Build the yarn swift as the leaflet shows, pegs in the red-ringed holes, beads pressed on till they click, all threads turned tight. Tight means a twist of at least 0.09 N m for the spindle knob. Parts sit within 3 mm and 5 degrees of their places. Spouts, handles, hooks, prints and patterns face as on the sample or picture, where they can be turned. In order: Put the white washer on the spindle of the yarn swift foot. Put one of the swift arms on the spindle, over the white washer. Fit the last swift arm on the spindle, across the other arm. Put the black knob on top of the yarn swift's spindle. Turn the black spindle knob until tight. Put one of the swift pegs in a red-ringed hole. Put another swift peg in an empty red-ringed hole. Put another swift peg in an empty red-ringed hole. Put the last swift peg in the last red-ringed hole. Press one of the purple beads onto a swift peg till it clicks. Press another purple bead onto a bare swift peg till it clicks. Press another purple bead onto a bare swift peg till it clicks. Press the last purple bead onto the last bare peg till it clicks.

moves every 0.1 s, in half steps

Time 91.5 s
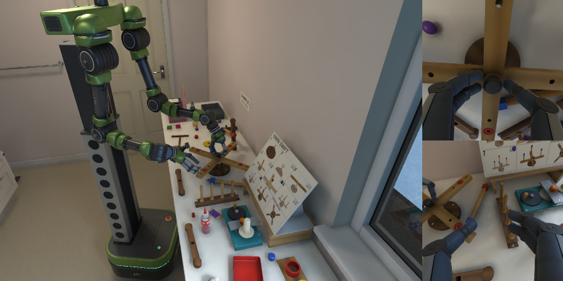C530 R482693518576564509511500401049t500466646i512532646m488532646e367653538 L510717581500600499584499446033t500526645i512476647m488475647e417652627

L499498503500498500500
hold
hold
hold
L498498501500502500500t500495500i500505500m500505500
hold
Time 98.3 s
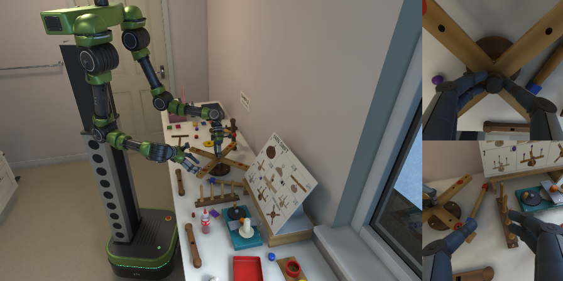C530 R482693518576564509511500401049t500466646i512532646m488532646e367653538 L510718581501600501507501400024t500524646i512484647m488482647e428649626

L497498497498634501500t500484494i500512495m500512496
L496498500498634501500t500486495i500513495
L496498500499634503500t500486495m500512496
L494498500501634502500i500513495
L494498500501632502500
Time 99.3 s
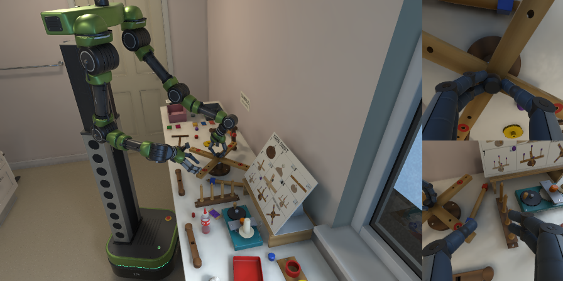C530 R482693518576564509511500401049t500466646i512532646m488532646e366653539 L510718580500600499402501522020t500521645i512484646m488483646e453631611

hold
hold
hold
Lt500488496i500515494m500513495
L494498502502508499500
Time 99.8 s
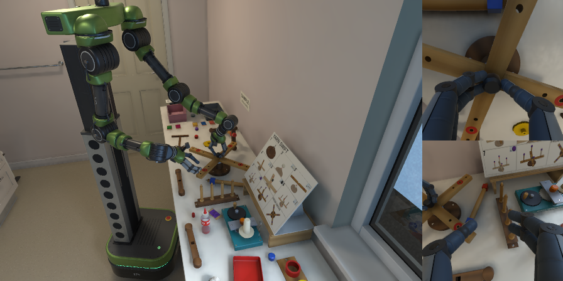C530 R482693518576564509511500401049t500466646i512532646m488532646e366653539 L510718580500600500405500531020t500520645i512483647m488482647e453631610

L495498504500524500500
L495498504500552500500
L495498504499588498500
L495498504499614498500
L495498504501630497500
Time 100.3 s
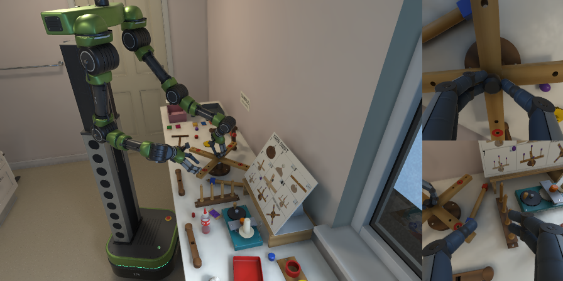C530 R482693518576564509511500401049t500466646i512532646m488532646e366653539 L510718580500600499433501574020t500520645i512483646m488482646e451632608

L495498504502634499500
L496498506502636499500
L496498506502636499500
L496498506501638497500
L498498505501638497500
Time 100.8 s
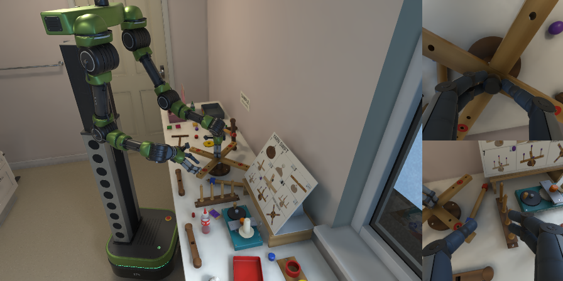C530 R482693518576564509511500401049t500466646i512532646m488532646e366653539 L510718580499600499523501597020t500521645i512484646m488482646e437641610

L498498505501638497500
L498498505501638497500
L498498505500638496500
L500498504499638496500
L500498504499638496500
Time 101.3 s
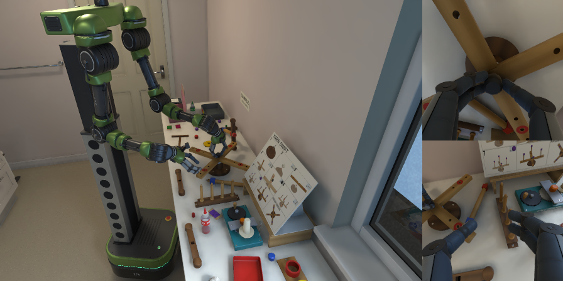C530 R482693518576564509511500401049t500466646i512532646m488532646e366653539 L509718581498600501594502534020t500522645i512485646m488483646e423650620

L501496504499614496500
L501496504498570494500
hold
L501496504497510497500
hold
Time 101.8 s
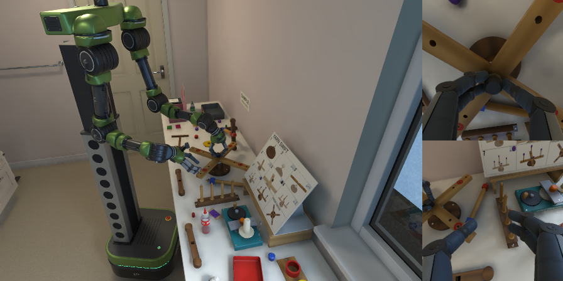C530 R482693518576564509511500401049t500466646i512532646m488532646e367653538 L510718581500600501600500494020t500522645i512485646m488483646e418652625

hold
hold
L499498503500500500500
hold
hold
hold
